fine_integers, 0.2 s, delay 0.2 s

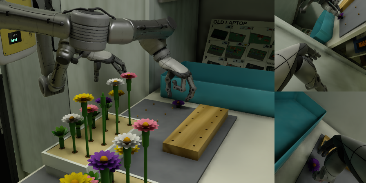R 705 64 60, 0 0 -100, 95 -31 0, 54, tips 13 16 134, 25 86 136, 7 86 135, -11 43 71. L 396 208 69, 11 37 -92, -95 -24 -21, 104, tips 9 10 133, 25 -112 135, 6 -113 135, -11 -113 131. Base. Camera 769 -1013 459, -19 92 -34, 98 20 -1
70501,6412,5966,-25445,-18398,-47,5391,1292,1604,13389,2545,8610,13563,676,8620,13548,-1067,4317,7134,39604,20802,6929,-22108,16612,1924,10370,877,994,13308,2487,-11243,13486,649,-11260,13530,-1133,-11325,13128,0,0,0

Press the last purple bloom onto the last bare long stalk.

70536,6426,3837,-25452,-18404,-64,5391,1321,1580,13392,2542,8537,13565,673,8629,13547,-1069,4303,7136,39606,20799,6931,-22100,16609,1941,10370,877,993,13308,2487,-11243,13486,649,-11260,13530,-1133,-11325,13128,-6,2,2
